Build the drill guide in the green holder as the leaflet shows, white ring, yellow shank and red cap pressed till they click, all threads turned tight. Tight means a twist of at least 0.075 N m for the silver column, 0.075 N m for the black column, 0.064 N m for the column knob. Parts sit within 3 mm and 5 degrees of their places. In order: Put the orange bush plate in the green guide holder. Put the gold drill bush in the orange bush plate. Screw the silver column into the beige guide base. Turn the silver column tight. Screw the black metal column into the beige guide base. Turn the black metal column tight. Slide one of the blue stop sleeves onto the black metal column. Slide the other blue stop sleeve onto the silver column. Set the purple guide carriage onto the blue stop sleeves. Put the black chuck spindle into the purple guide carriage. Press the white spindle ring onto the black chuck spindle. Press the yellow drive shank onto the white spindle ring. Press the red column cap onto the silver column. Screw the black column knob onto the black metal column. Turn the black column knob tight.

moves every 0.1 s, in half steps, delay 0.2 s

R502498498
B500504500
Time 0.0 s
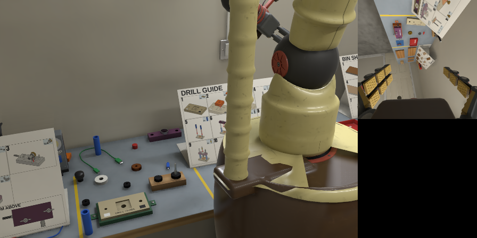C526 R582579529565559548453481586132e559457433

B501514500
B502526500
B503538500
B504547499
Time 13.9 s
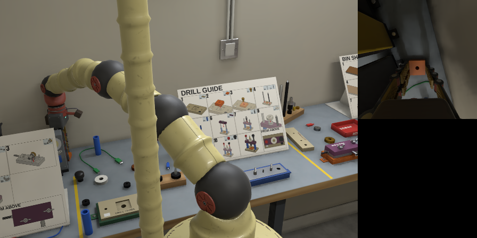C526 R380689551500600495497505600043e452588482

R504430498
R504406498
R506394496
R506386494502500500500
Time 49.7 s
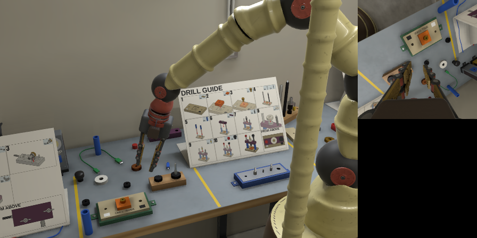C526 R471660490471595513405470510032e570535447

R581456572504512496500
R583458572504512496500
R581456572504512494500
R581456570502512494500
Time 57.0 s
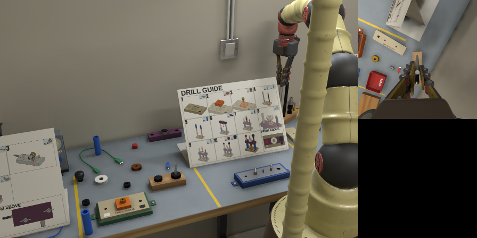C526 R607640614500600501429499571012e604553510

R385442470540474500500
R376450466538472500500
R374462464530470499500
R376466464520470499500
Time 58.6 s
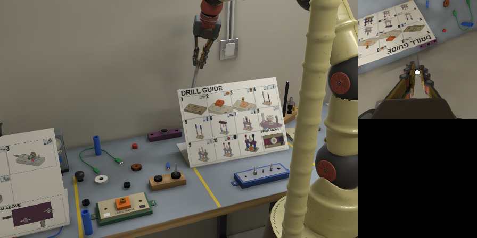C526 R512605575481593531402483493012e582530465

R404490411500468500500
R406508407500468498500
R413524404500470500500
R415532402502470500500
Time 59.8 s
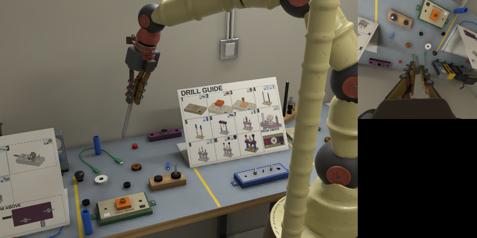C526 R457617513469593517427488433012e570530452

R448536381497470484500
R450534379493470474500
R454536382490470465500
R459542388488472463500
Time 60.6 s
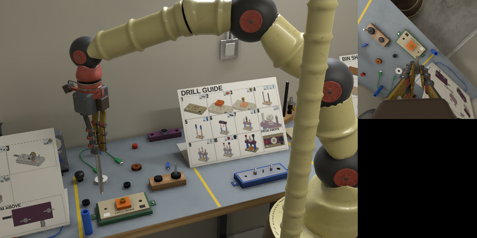C526 R436636467497600501456500410012e541541446

R506514500
hold
hold
hold
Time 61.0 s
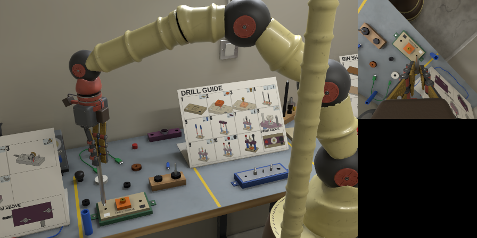C526 R437643466498600499458499409012e538544447

hold
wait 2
R508494500
hold
hold
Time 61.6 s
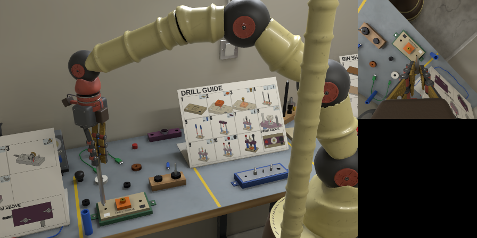C526 R436643466499600499458499409012e537544447

hold
hold
R502508500
R504518500500498500500
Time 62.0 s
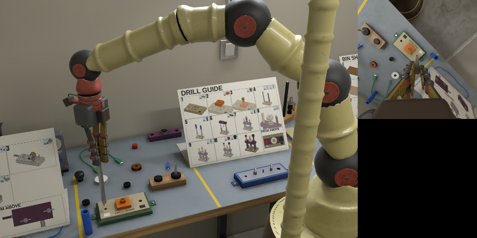C526 R437643466499600499458499409012e538544447

R504516498
R502504498
hold
R504498498
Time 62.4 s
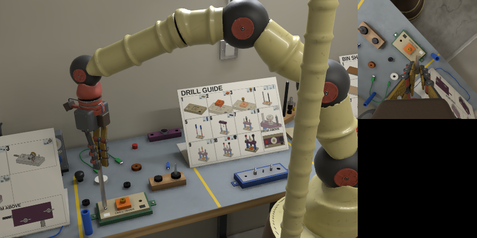C526 R437646466499600499459499409012e537545447

hold
R504498498
R504498500
hold
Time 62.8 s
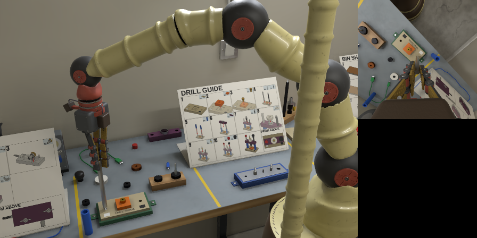C526 R437647466499600499459499409012e537545447

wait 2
R502498498
R502502498
R502504498
R504502498500508500500
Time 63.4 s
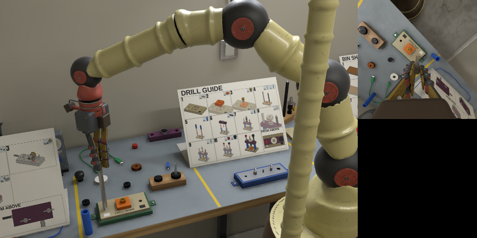C526 R437647466499600499459499409012e537545447

R504500498500546500500
R502500500500588500500
R502500500500610500500
R502500500500614500500
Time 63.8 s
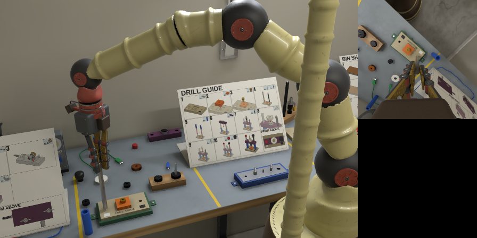C526 R437648466499600500447499415012e536546447

R502500500500614500500
R502500500500614500500
R502500500500614500500
R502500500498612500500
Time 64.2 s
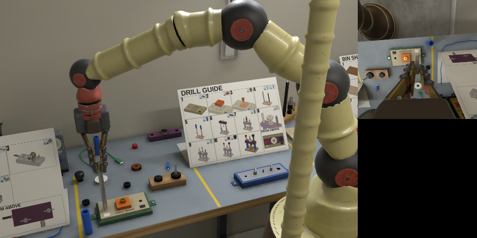C526 R437648466499600501402499481012e536546447

R502500502498612500500
R502500502500614500500
R504500500500614500500
R504500500500614500500
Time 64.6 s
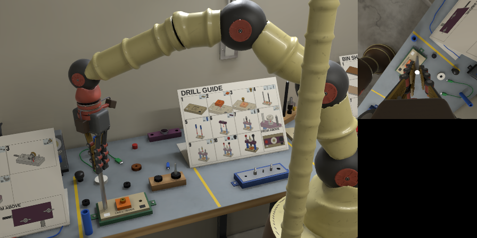C526 R436648466500600500420500560012e535546447

R504500502500614500500
R504500502500614500500
R504500502500614500500
R504500500500614500500
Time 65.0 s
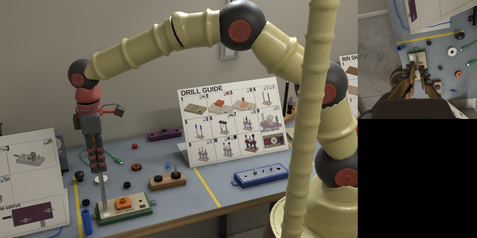C526 R436648466500600500491500600012e535546447

R504500500500614500500
R504500500500614500500
R506500500500614500500
R506500500500614500500
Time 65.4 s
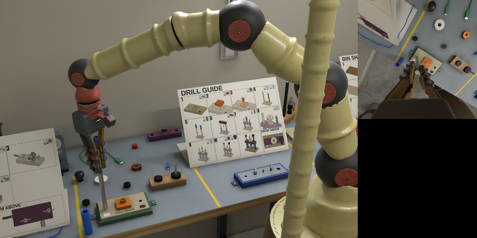C526 R436649467500600500568500573012e535546447

R506500500500614500500
R504498500500614500500
R504498500500614500500
R504498498500614500500
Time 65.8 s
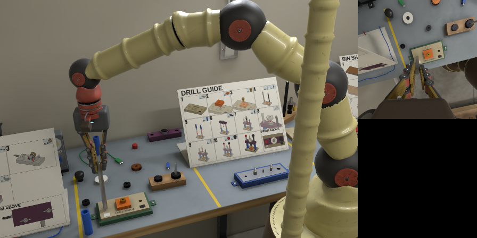C526 R437649467500600499600500499012e535546448

R504498498500612500500
R504498498500612500500
R504498498500612500500
R504498498500606500500
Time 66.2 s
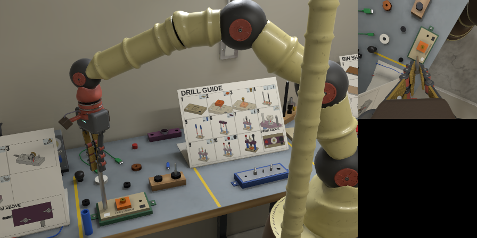C526 R437649467500600499566500425012e536546447

R504498498500568500500
hold
hold
R504498500
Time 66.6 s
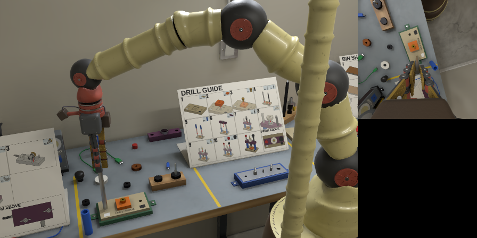C526 R437649466499600499502500400012e536546447

R504500500500500500511
hold
hold
hold
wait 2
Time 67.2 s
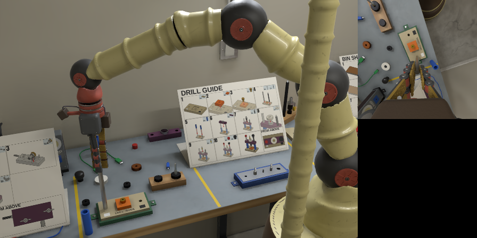C526 R437649466499600500500500400012e536546447

hold
hold
R502494498500492500500
R502494498500454500500
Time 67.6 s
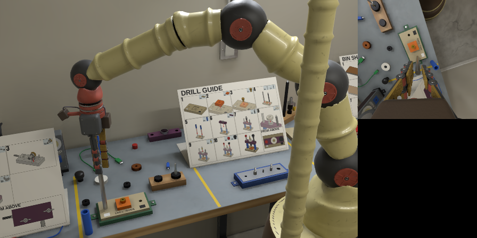C526 R437649467499600499500499400023e536546447

R502494498500412500500
R504496498500390502500
R502494500500386502500
R502494500500386500500
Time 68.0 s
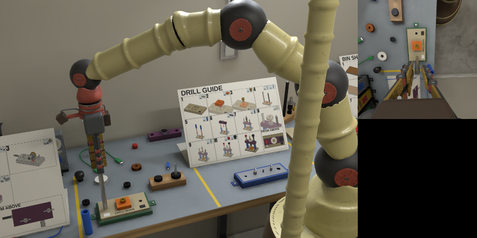C526 R437649466500600499542500409023e536546447

R502494500502386500500
R504496498502386500500
R504496498500386500500
R502496500500386500500
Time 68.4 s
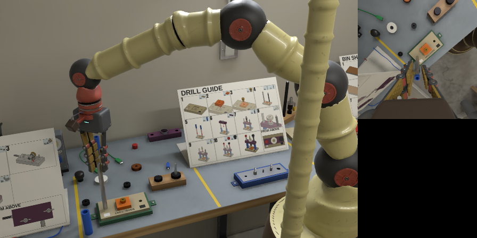C526 R437649467500600500596500472023e536546447

R502496500500388500500
R502496500500388500500
R504496498500386500500
R504496498500386500500
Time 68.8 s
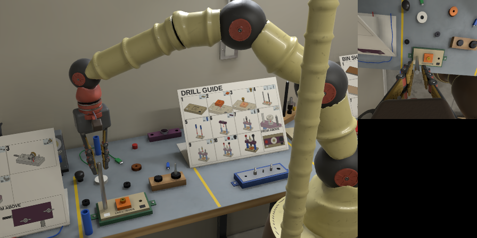C526 R437648467500600500585500552023e535546447

R502496498500386500500
R502498500500386500500
R502498500500386502500
R502496500500388502500
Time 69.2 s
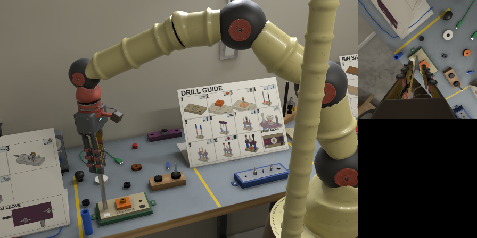C526 R437648467500600500517500598023e535546447

R504494498500388500500
R502496498500386500500
R502498498500386500500
R502496498500386500500
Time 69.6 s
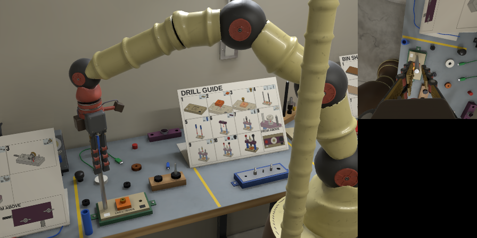C526 R437648467500600500439500579023e535546447

R504496498500386502500
R504496498500386502500
R504496498500386502500
R502496498500386500500
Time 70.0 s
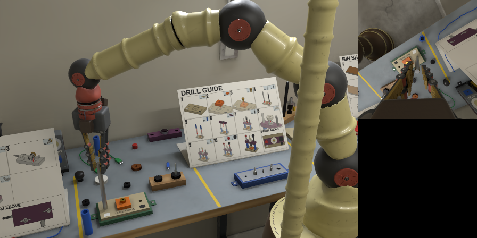C526 R437649467500600499400500506023e535546447

R502496498500388500500
R502496498500388502500
R504496498500394502500
R506496498500432500500
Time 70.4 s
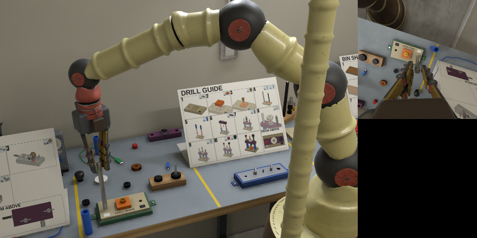C526 R436649466500600499428500430023e535546447

Re494516500
hold
R502496498500500502500
hold
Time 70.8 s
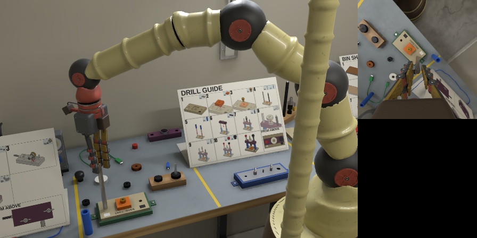C526 R437649466500600499462499408023e535546447

hold
R502496500500500500484
hold
hold
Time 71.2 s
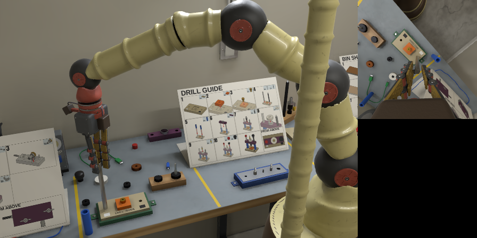C526 R437649466499600499462499407023e536546447

hold
hold
hold
hold
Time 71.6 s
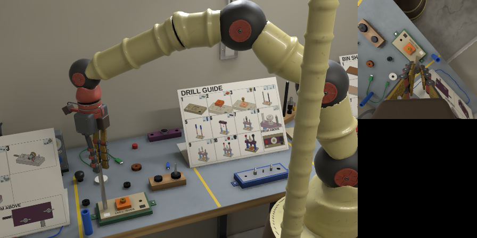C526 R436649466500600499462499407015e536546447

hold
hold
hold
R504496500502508500500
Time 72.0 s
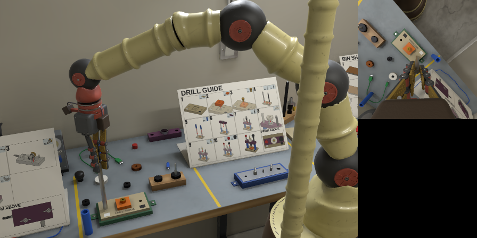C526 R436649466500600499462499407012e536546447

R504496500502548500500
R504496500500590500500
R504496500500610500500
R504496500500612500500
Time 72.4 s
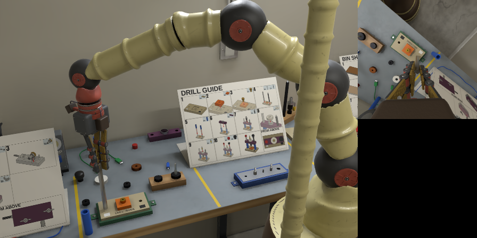C526 R436649466499600500441499419012e536546447

R502496500500612500500
R502494500500614500500
R502494500500614500500
R502494498500614500500
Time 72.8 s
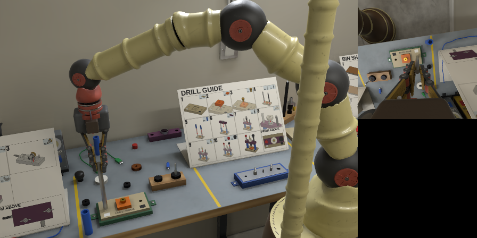C526 R437649467500600500401500489012e536546447

R504494498500614500500
R504494498500614500500
R504494500500614500500
R502494500500614500500
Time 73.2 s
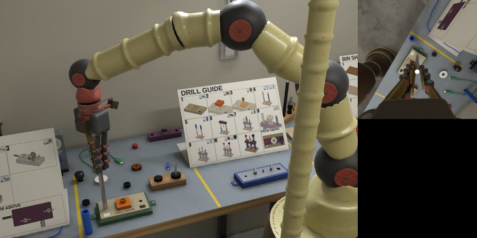C526 R437649467500600500419500559012e536546447

R504494500500614500500
R504494500500612500500
R504494498500612500500
R504494498500614500500
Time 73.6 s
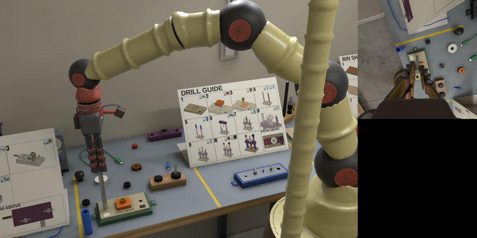C526 R437649467500600500490500599012e535546447

R504494498500614500500
R504494498500614500500
R504494498500614500500
R504494498500614500500
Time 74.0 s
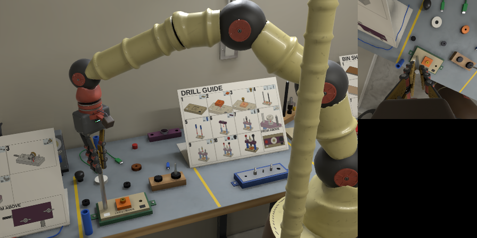C526 R437649467500600499574500567012e536546447

R504494498500614500500
R502494500500614500500
R502494500500612500500
R502494498502612500500
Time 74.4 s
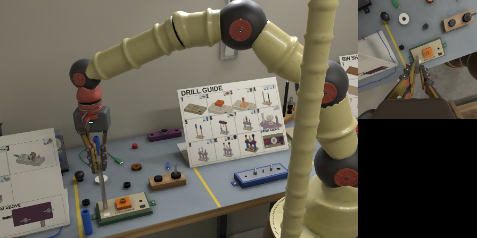C526 R437649466500600499599500489012e536546447

R502494498502614500500
R504494498500614500500
R502494498500614500500
R502494498500606500500
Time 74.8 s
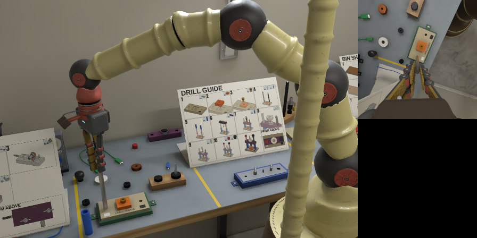C526 R437649466500600499558500419012e536546447

R502494498500568500500
hold
R504494498500504500500
hold
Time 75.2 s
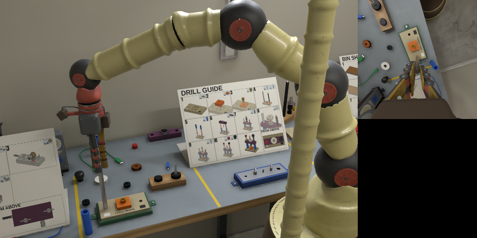C526 R437649466499600500501500400012e536546447

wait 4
R504492498
hold
hold
R502492498500500500511
hold
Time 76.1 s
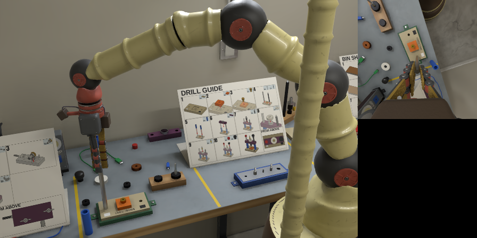C526 R437649466499600500500500400012e536546447

hold
hold
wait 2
R504500500500492500500
R504498500500454500500
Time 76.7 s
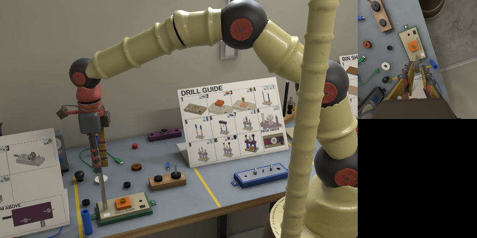C526 R437648466499600500500500400022e536546447

R504498500500412500500
R504496498500390500500
R504496498500386500500
R504496498500386500500
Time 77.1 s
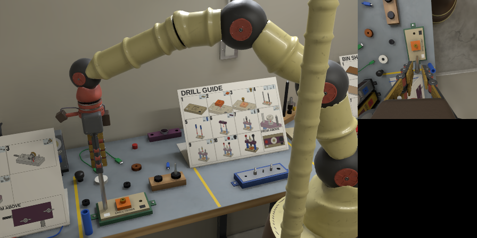C526 R437648466500600499523500403023e536546447

R504496500500386502500
R502496500500386502500
R502496500500386500500
R502496500500386500500
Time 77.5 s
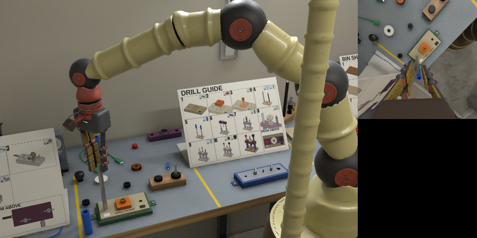C526 R437648466500600499592500462023e536546447

R504496500500386500500
R504496498500388500500
R504496498500388500500
R502496498500386502500
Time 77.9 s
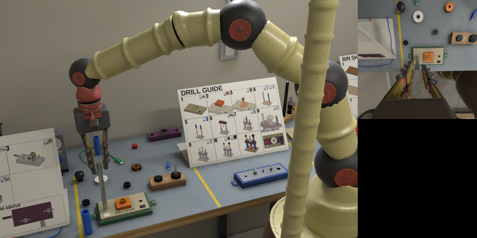C526 R437648467500600499590500544023e536546447

R502496500500386502500
R502496500500386500500
R502496500500386500500
R502498498500386502500
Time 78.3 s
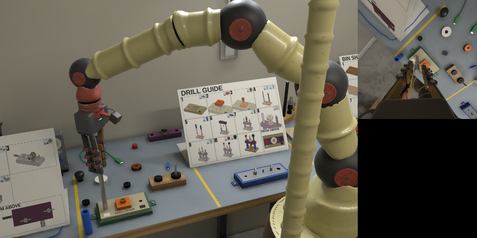C526 R437648467500600499528501596023e536546447

R502496498500386502500
R504496498502388500500
R502496498502388500500
R502498498500386500500
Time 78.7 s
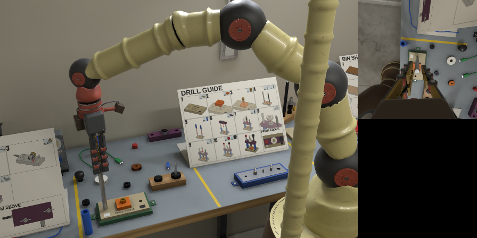C526 R437648467500600499447501585023e535546447

R502496498500386502500
R504496498500386502500
R504494498500386500500
R504496498500386500500
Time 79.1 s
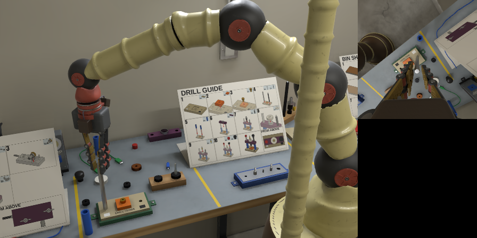C526 R436648467500600500404500527023e535546447

R502496498500386502500
R504496498500388502500
R504496498500394500500
R504496498500432500500
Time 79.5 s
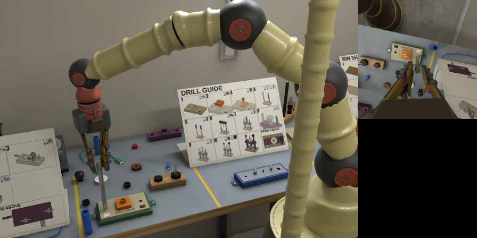C526 R437648466500600500422499437023e536546447

hold
hold
hold
hold
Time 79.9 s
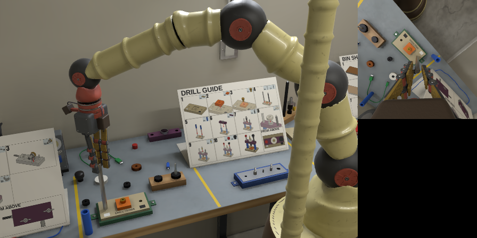C526 R437648466500600500462499407023e536546447

hold
R502498498
hold
R502498500
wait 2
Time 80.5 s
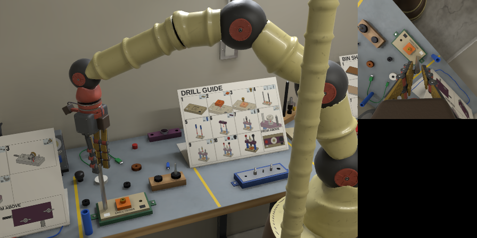C526 R437648466500600499462499408023e536546447

R504496498500500500483
hold
hold
hold
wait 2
